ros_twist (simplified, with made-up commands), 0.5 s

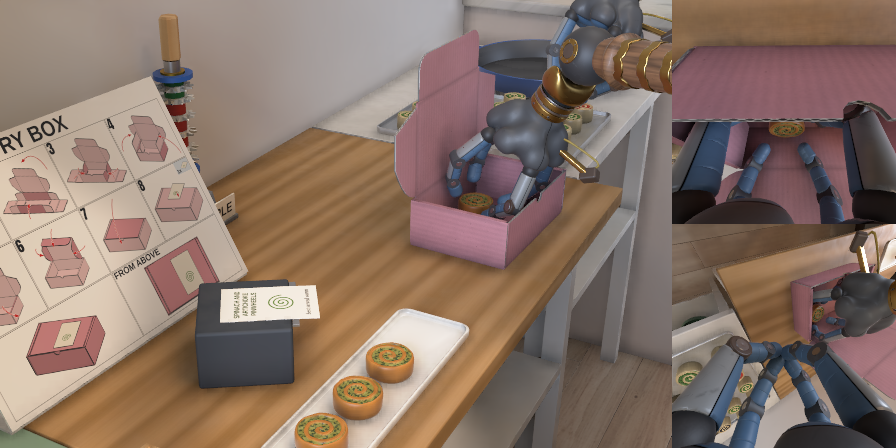R 583 -304 156, 29 46 -84, 78 39 49, 12, tips 0 -18 177, 9 -2 177, -1 13 177, -10 -2 177. L 647 -111 37, 52 -3 -86, -57 74 -37, 70, tips 0 45 178, 44 0 179, 0 -45 179, -44 1 179. Base. Camera 158 1192 647, 45 -78 -43, -87 -50 -1

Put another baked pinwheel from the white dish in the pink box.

right_twist: {linear: {x: 0.000, y: 0.000, z: 0.000}, angular: {x: 0.00, y: 0.00, z: 0.00}}
right_gripper: {position: 0.000}
right_thumb: {thumb_x: 0.000, thumb_y: 0.029, thumb_z: -0.018}
right_index: {index_x: -0.043, index_y: 0.000, index_z: -0.030}
right_middle: {middle_x: 0.000, middle_y: -0.043, middle_z: -0.028}
right_ring: {ring_x: 0.041, ring_y: 0.002, ring_z: -0.030}
left_twist: {linear: {x: -0.047, y: 0.026, z: 0.121}, angular: {x: 0.01, y: 0.02, z: 0.00}}
left_gripper: {position: 0.069}
left_thumb: {thumb_x: 0.000, thumb_y: -0.007, thumb_z: -0.001}
left_index: {index_x: 0.001, index_y: 0.000, index_z: 0.000}
left_middle: {middle_x: -0.001, middle_y: 0.001, middle_z: -0.003}
left_ring: {ring_x: 0.002, ring_y: 0.000, ring_z: -0.001}
cmd_vel: {linear: {x: 0.000, y: 0.000}, angular: {z: 0.000}}
